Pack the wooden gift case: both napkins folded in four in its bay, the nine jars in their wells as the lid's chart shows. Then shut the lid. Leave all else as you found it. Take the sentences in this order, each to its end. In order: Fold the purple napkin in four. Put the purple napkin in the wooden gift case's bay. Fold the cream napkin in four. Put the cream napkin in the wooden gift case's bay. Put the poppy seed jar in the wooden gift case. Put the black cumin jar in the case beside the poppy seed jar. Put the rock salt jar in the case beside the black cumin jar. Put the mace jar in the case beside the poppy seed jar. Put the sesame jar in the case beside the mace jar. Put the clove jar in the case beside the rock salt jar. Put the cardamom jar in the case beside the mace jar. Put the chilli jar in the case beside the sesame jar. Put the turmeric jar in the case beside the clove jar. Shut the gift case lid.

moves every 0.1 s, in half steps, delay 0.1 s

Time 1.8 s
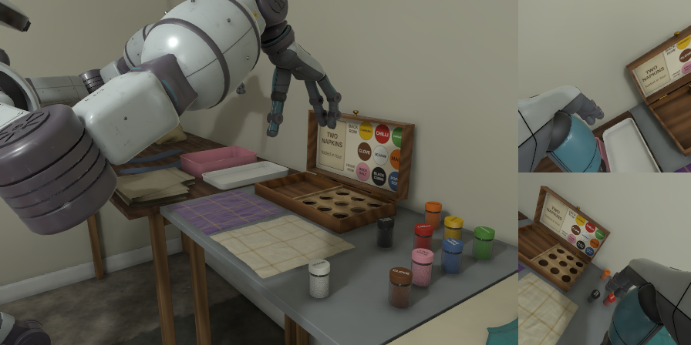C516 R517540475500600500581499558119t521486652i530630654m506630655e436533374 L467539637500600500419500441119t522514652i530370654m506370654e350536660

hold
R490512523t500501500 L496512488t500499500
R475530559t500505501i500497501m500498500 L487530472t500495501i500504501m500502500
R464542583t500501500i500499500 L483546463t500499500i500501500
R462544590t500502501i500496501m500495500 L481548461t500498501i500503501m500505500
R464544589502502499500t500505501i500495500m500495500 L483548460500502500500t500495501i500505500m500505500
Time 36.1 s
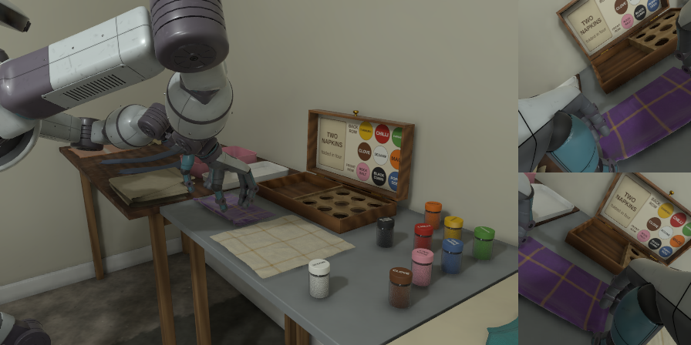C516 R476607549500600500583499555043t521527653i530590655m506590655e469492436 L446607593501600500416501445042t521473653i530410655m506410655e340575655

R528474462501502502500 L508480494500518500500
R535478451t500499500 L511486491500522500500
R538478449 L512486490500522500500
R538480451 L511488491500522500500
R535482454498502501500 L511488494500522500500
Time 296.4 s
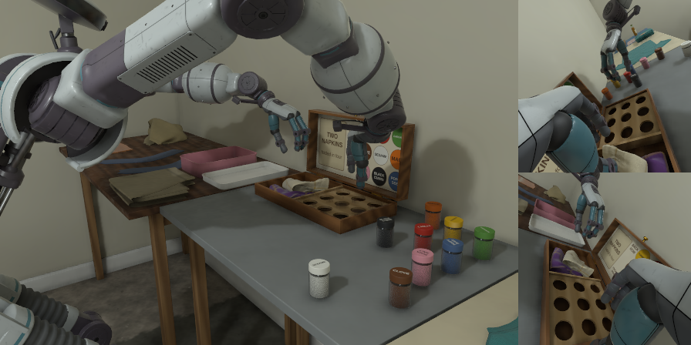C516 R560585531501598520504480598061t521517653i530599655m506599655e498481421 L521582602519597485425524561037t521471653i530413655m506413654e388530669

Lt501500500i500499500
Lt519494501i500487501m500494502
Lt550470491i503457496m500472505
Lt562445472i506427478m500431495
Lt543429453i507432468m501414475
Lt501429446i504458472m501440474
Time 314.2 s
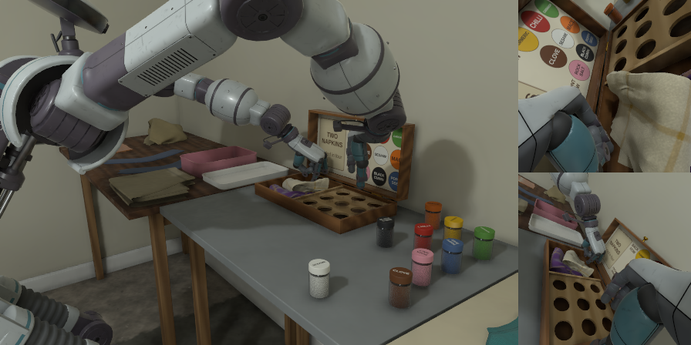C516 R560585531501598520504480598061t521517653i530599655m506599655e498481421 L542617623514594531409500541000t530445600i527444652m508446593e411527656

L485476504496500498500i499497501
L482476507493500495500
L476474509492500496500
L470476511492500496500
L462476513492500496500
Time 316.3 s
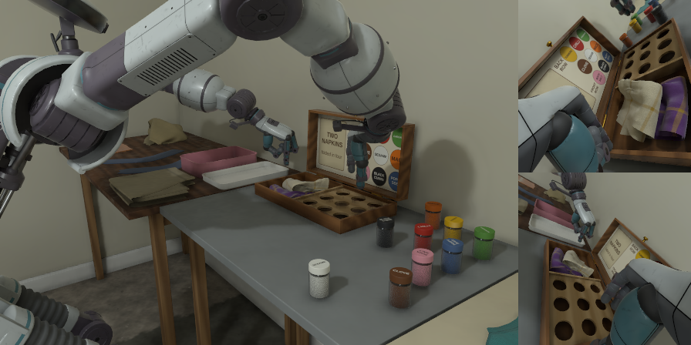C516 R560585531501598520504480598061t521517653i530599655m506599655e498481421 L518602631523596517410514540000t530446600i526440654m508446593e381521672

Lt502498501i499494502m500500501
Lt515485507i496462505m499500518
Lt530467510i499422495m497464555
Lt537453503i506402472m497399552
Lt529449489i511424464m499377513
Lt513457478i511462473m501411480
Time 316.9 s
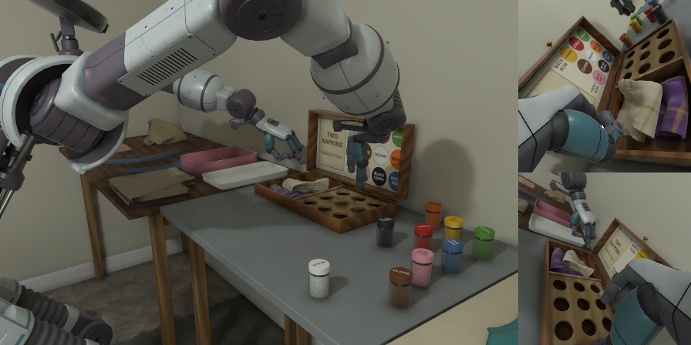C516 R560585531501598520504480598061t521517653i530599655m506599655e498481421 L518602631523596517410514540023t567406611i527348642m505376657e381521672

Lt501475483i508489490
Lt500492493i504500500m500493494
Lt499505506i503510509m500529517
Lt493515517i503517515m500598515
Lt482522521i504523517m501625466
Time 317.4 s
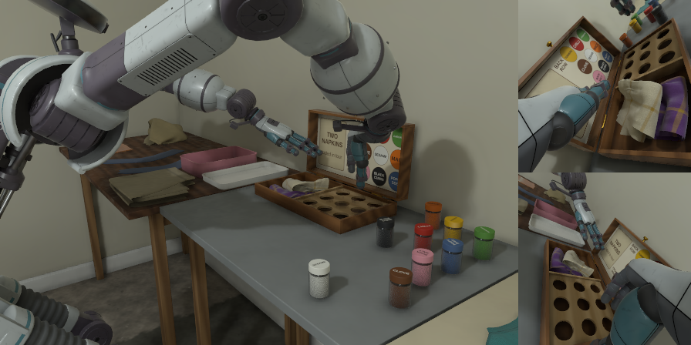C516 R560585531501598520504480598061t521517653i530599655m506599655e498481421 L518602631523596517410514540020t575377597i538333631m506338647e381521672

Lt470523517i502524515m502590432
Lt478514508i501518509m501532442
Lt488504499i500511505
Lt498503500m500500492
Lt500504502m500499493
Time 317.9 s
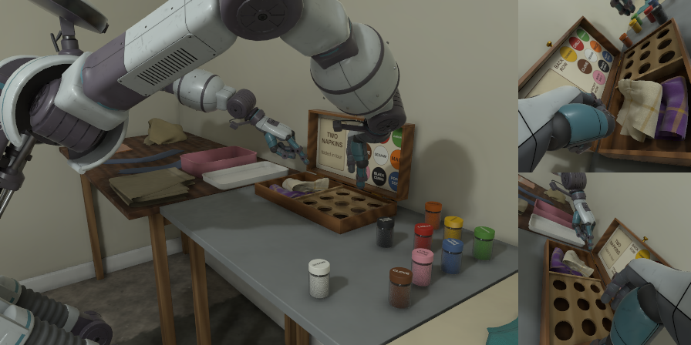C516 R560585531501598520504479598061t521517653i530599655m506599655e498481421 L518602631523596517410514540000t545401616i541362649m508451587e381521672

Lt500504502m500499495
hold
hold
hold
hold
L501512507499500506500
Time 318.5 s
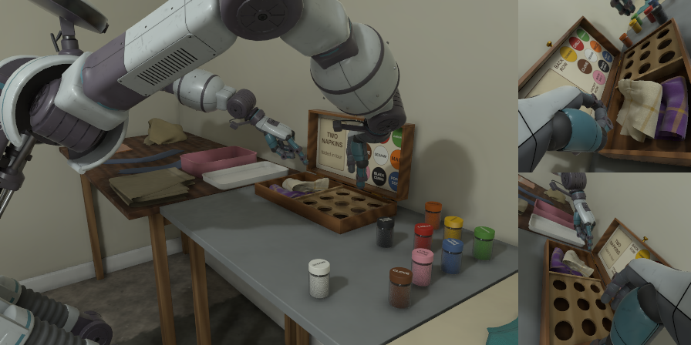C516 R560585531501598520504479598061t521517653i530599655m506599655e498481421 L518602631523596517410514540000t545404617i541364650m508450580e381521672

L503522516499500508500
L505528519499502511500
L505530516497502513500
L507530515499500511500
L506530513498500510500
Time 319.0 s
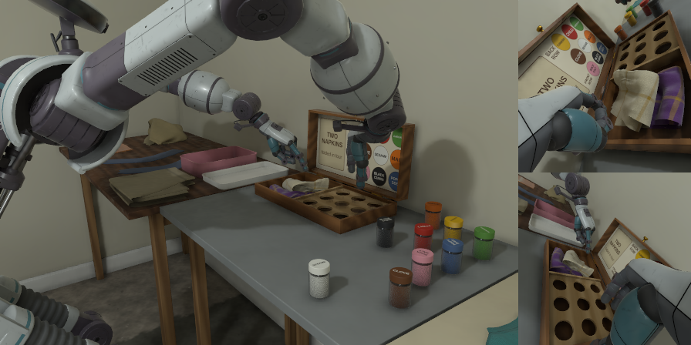C516 R560585531501598520504480598061t521517653i530599655m506599655e498481421 L519608635514598515409507541000t545404617i541364650m508450580e384522671

L503530510499500506500e516510495
L505532509e512508496
L503532507
L502530506
L501526502
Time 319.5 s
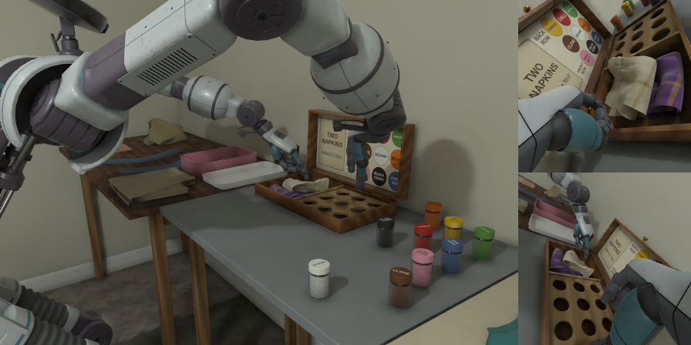C516 R560585531501598520504479598061t521517653i530599655m506599655e498481421 L519616637511598515409504541000t545404617i541364650m508450580e388526669

L501518502500500500500
L500514500
L500512500
L503512497
L506512498t500501501
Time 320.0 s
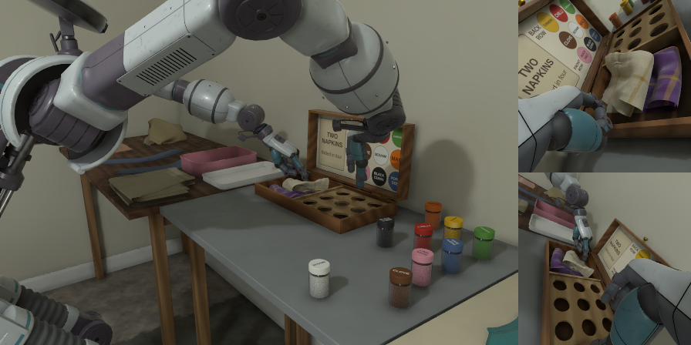C516 R559584531501598521504479598061t521517653i530599655m506599655e498481421 L520619637511598514409504541000t544403616i541364650m508450580e388528669

L509512495
L510512497
L510512497t500502502
L510512497
L509512495t500502503
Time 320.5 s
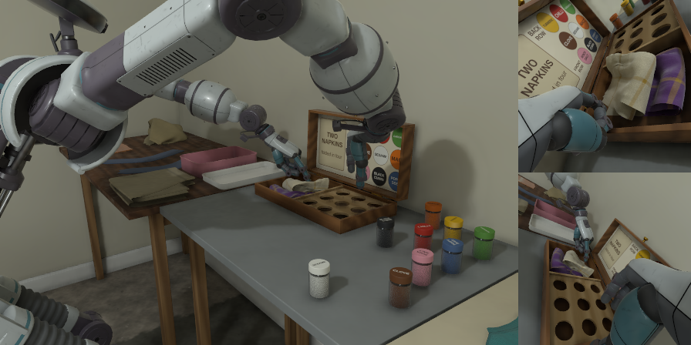C516 R559585531501598521504479598061t521517653i530599655m506599655e498481421 L522619636511598514409505541000t544403616i541364650m508450580e390529668

L509512495
L509510498
L507506499t500503503
L507504499
L507504499
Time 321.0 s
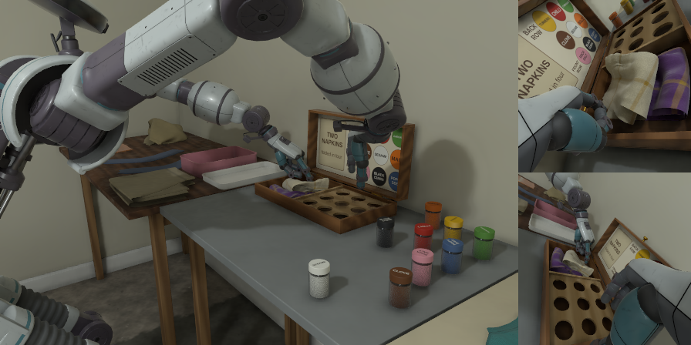C516 R560585531501598520504479598061t521517653i530599655m506599655e498481421 L524620635511598514409504541000t544404617i541364650m508450580e392529667

L509502498e509496495
L509502498e509494495
L507502497
L507500497t500499499
L507498497i500499499
